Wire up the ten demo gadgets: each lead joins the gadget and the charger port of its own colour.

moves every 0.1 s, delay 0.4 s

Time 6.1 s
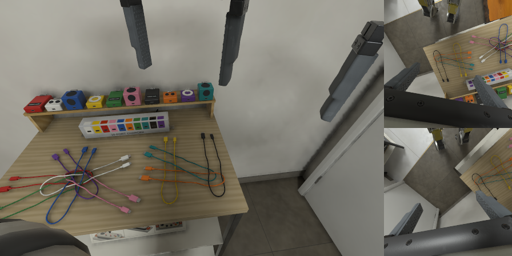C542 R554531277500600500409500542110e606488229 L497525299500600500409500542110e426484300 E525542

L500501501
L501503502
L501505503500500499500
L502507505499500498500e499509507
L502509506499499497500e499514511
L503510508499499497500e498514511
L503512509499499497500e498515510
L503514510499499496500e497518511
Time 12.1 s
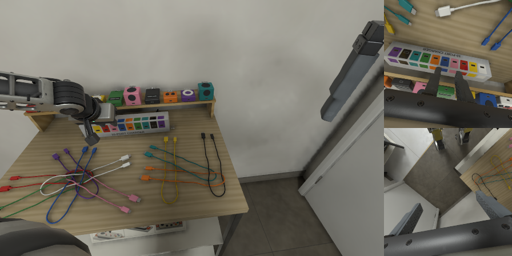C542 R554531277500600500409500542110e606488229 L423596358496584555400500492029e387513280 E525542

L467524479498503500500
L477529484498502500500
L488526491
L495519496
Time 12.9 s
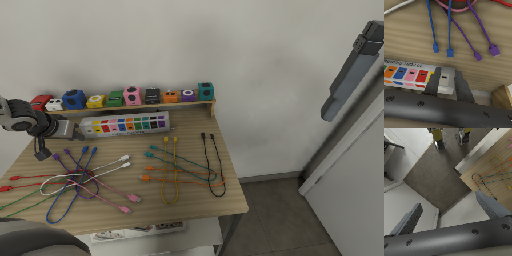C542 R554531277500600500409500542110e606488229 L396612350501587550400501501029e387508278 E525542

L501504501499497500500
L502509501497494500500
L502513501496490500500
L501516500495488500500
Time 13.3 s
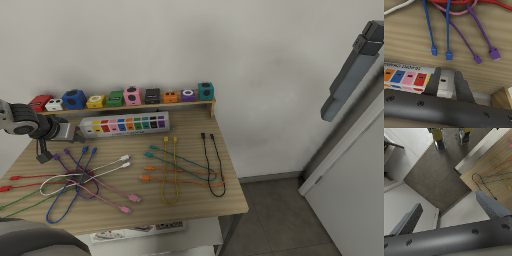C542 R554531277500600500409500542110e606488229 L396613350501587550400500501029e387509278 E525542

L500517500495489499500
L499517499496492499500
L500514499498495500500
L500510500
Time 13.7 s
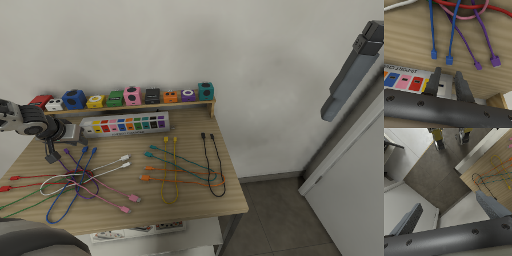C542 R554531277500600500409500542110e606488229 L397618351494589545401500488029e385516279 E525542

L500505501500500500500
hold
hold
hold
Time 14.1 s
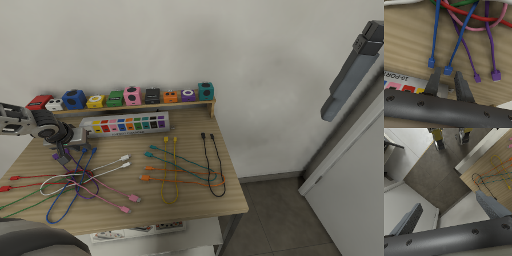C542 R554531277500600500409500542110e606488229 L397624350491591541402500479029e385522281 E525542

L500499500500500500471
hold
L500500500
hold
hold
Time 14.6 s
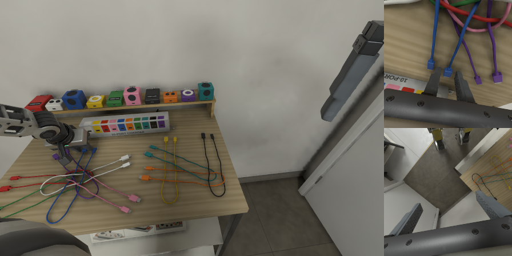C542 R554531277500600500409500542110e606488229 L397624350492591541402500480028e385522281 E525542

hold
L501489500
L502476500
L506463501501501500500
L513459501502501501500
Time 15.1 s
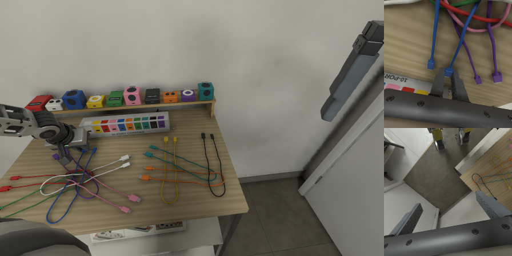C542 R554531277500600500409500542110e606488229 L397624350492591541402500480015e385522281 E525542

L526468501504502501500
L538481502506502501500
L545493503507503501500
L548501504508503501500
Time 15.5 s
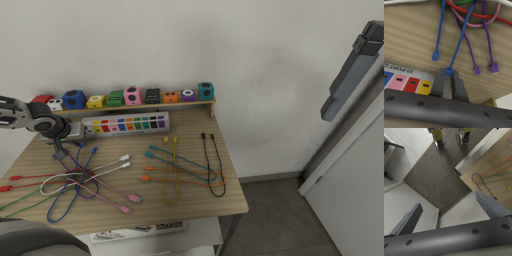C542 R554531277500600500409500542110e606488229 L398613351492590542402500480015e386511278 E525542

L547507508509503501500
L542511513509503501500
L528517518
L514522522502501500500
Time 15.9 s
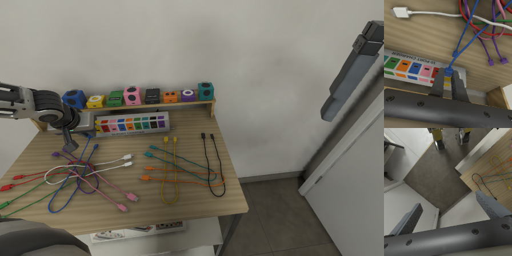C542 R554531277500600500409500542110e606488229 L415606351492586550401500484015e385517279 E525542

L505519519
L501513512501500500500
L499506506
hold
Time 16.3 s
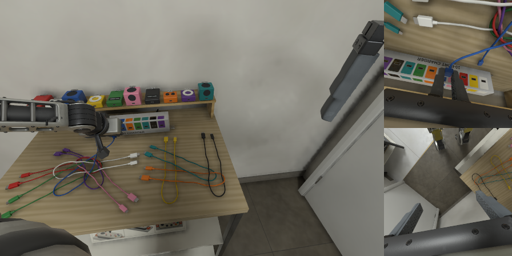C542 R554531277500600500409500542110e606488229 L430611358492581558401500487015e386537284 E525542

hold
hold
hold
hold
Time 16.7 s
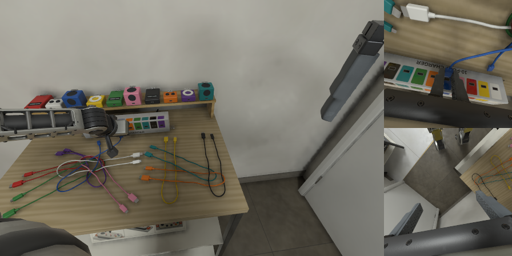C542 R554531277500600500409500542110e606488229 L430616363492580559401500487015e387542285 E525542

hold
L498499504
L497499507
L498499508
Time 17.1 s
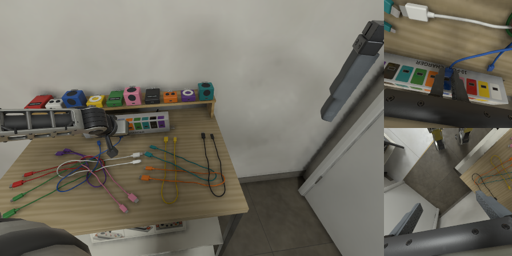C542 R554531277500600500409500542110e606488229 L430616362492580559401500487015e387542285 E525542

L499499508
L499499507
L499500507
L499500510
L499500512
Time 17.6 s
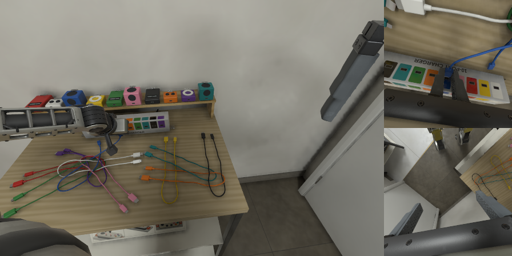C542 R554531277500600500409500542110e606488229 L429616365492581559401500487015e387543285 E525542

L499500513
L498500512
hold
L499500510
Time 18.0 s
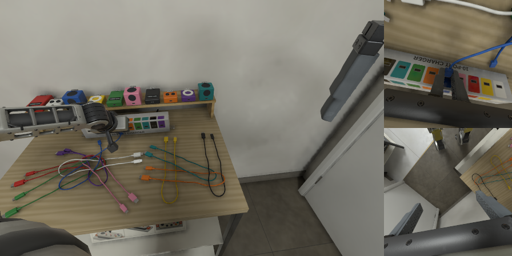C542 R554531277500600500409500542110e606488229 L429616368492581558401500487015e388545287 E525542

hold
hold
L499500505
L500500501
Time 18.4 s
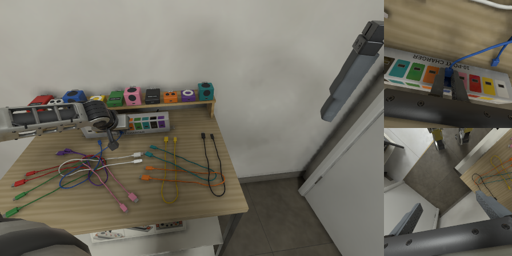C542 R554531277500600500409500542110e606489230 L429616369492582557401500487015e389546287 E525542

L501500499
L501499498
hold
hold
hold
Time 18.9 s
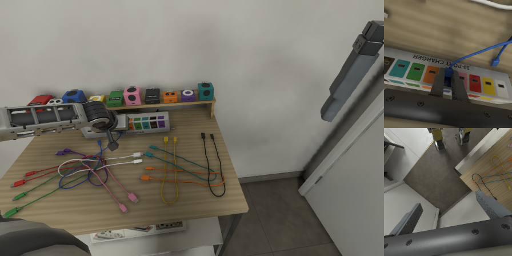C542 R554531277500600500409500542110e606488229 L429616368492581558401500487015e388545286 E525542

L501499499500501500510
L501499500
L500498500500500500500
L500496499
L501489493
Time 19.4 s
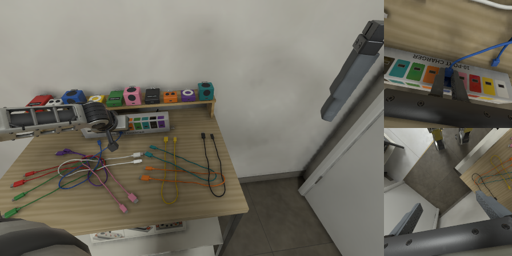C542 R554531277500600500409500542110e606488229 L429616368493580559401500487025e388545286 E525542

L501482487
L501474477499497500500
L499471471497494500500
L485478478495490499500
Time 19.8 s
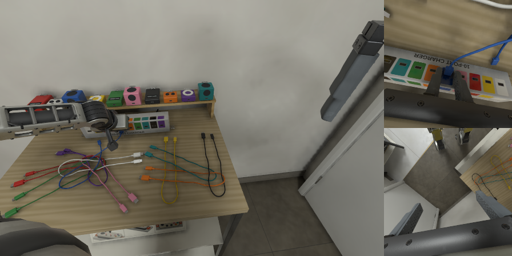C542 R554531277500600500409500542110e606488229 L430613367493580559401500487025e387543286 E525542

L469488490495487499500
L458497502495487499500
L455504509495489498500
L464516510496492499500
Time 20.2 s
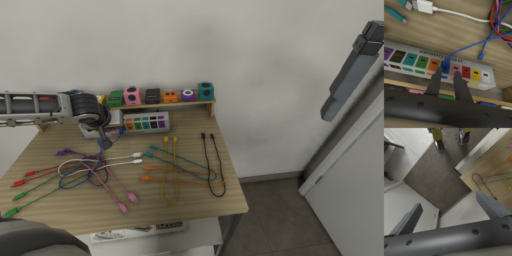C542 R554531277500600500409500542110e606488229 L427603357488583555402500479025e385529282 E525542

L477525507498496500500
L490524503
L497517501
L499509500
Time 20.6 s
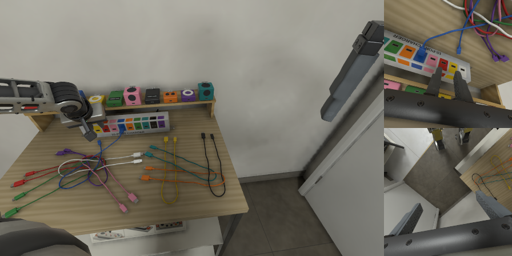C542 R554531277500600500409500542110e606488229 L410605360481586547407500463025e384524281 E525542

L500503500
hold
hold
L500507500500496500500
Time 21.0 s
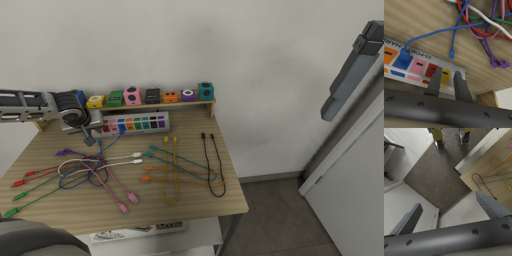C542 R554531277500600500409500542110e606488229 L407612360481587546407500463025e385528282 E525542

L500515499500491500500
L499523499500488500500
L499526499500487500500
L499522499500492500500
L500514499500497500500
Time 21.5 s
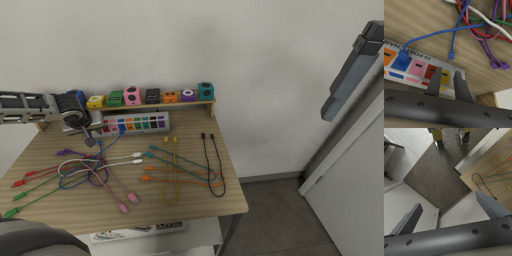C542 R554531277500600500409500542110e606488229 L407615360479587545409500459025e385532283 E525542

L500506499
L500502500
hold
hold
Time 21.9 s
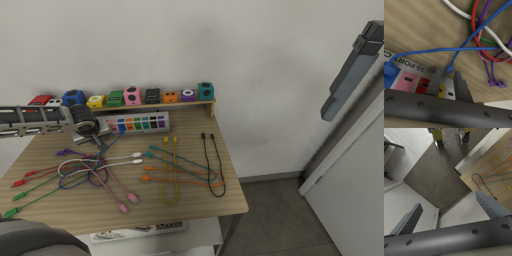C542 R554531277500600500409500542110e606488229 L407624360473587542416500446025e387541284 E525542

L500500500500500500475
hold
hold
hold
hold
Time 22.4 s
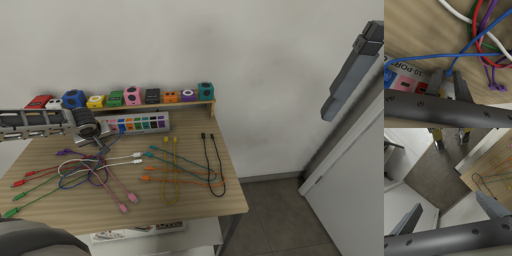C542 R554531277500600500409500542110e606488229 L407625360473587542416500446025e387542285 E525542

hold
L500487500
L499473500
L497459501
L495452500
L490448501
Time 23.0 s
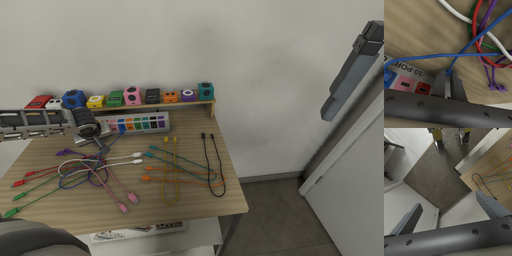C542 R554531277500600500409500542110e606488229 L407625359473587542416500446011e386540284 E525542

L485450501500501500500
L480457503502506500500
L477466504503511501500
L477482505504514502500
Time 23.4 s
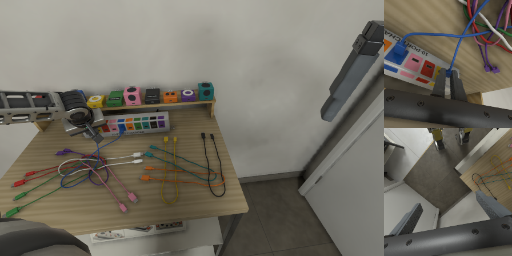C542 R554531277500600500409500542110e606488229 L405606360473587542416500446011e384526281 E525542

L479497505505516502500
L481510506505518502500
L482515509505517502500
L485517516504514501500
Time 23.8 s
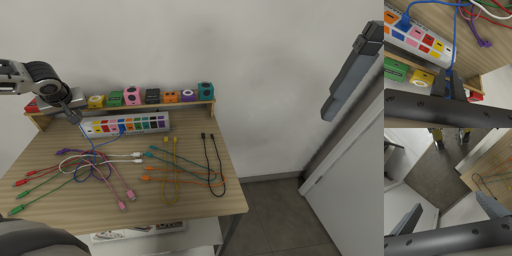C542 R554531277500600500409500542110e606488229 L396589361477585548410500456011e385510274 E525542

L488515523503511501500
L492510522502507501500
L496505516
L498501509
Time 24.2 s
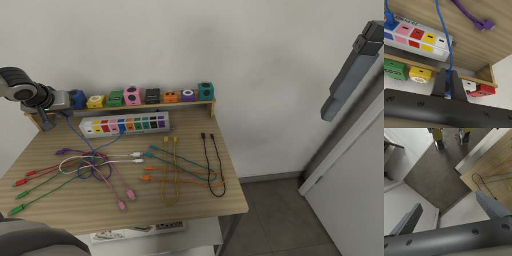C542 R554531277500600500409500542110e606488229 L388594365488581558402500479011e384510274 E525542

hold
hold
hold
hold
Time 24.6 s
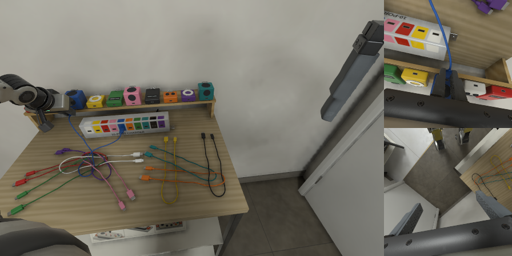C542 R554531277500600500409500542110e606488229 L385597373492579561401500488011e384517278 E525542

hold
hold
hold
L498500504499500500500
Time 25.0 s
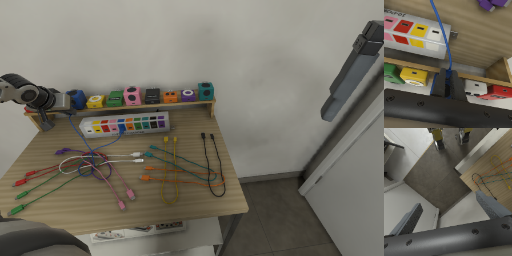C542 R554531277500600500409500542110e606488229 L385597373492579561401500488011e384517278 E525542

L497500508
L497500509499500500500
L498500507
L499500507
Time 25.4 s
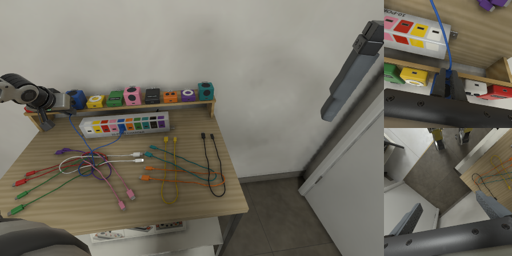C542 R554531277500600500409500542110e606488229 L385597373492579560401500488011e384518278 E525542

L499500507
L499501509
L498501512
L499501512
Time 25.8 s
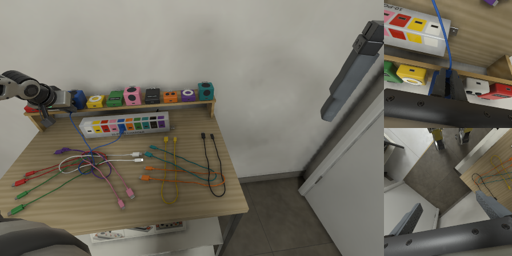C542 R554531277500600500409500542110e606488229 L384597376492580559401500488011e384522279 E525542

L499501511
hold
hold
hold
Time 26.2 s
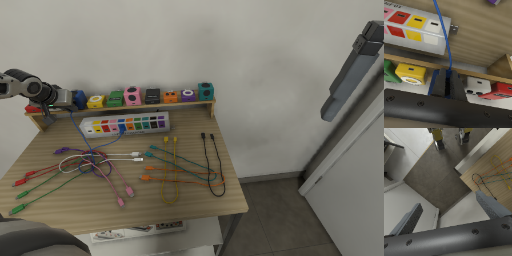C542 R554531277500600500409500542110e606489229 L384597379492581558401499488011e384525281 E525542

hold
L499500506
L500499501
L501499499
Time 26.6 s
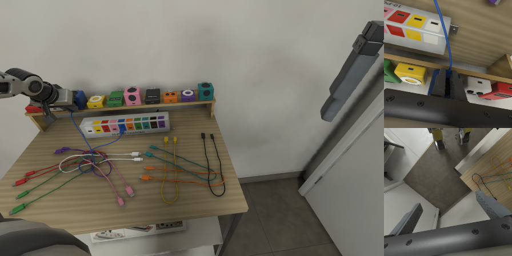C542 R554531277500600500409500542110e606489230 L384597379492581558401499487011e384525281 E525542

L501499499
L501499499
hold
hold
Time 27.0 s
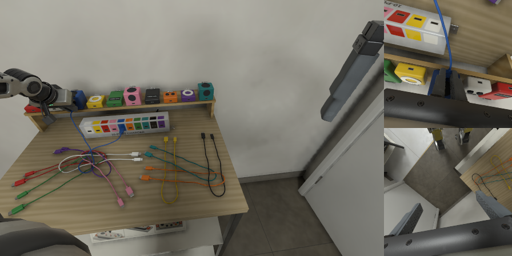C542 R554531277500600500409500542110e606488229 L384597378492581559401499487011e384523280 E525542

L501499500500500499518
L501499501
L500498500500500500500
L500496498
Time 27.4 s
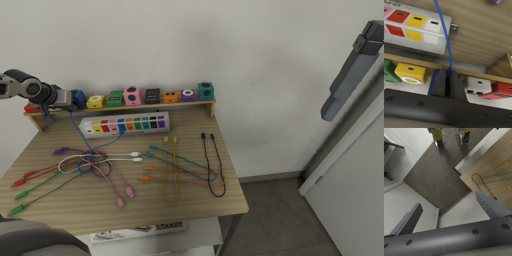C542 R554531277500600500409500542110e606488229 L384597378492580559401500487011e384523280 E525542

L501488491
L502481485500502500500
L504481483499511500500
L505487485498521500500e494495481
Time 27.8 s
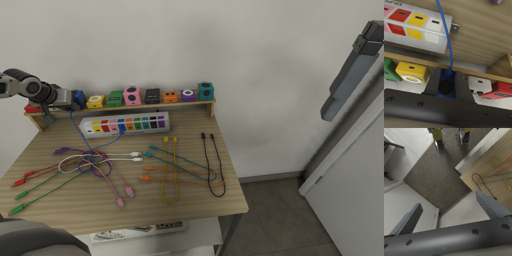C542 R554531277500600500409500542110e606488229 L384596378492580559401500487029e384522279 E525542

L506492486499527500500e491508481
L508496486499530500500e492513484
L510498484499532501500
L515500481499534501500
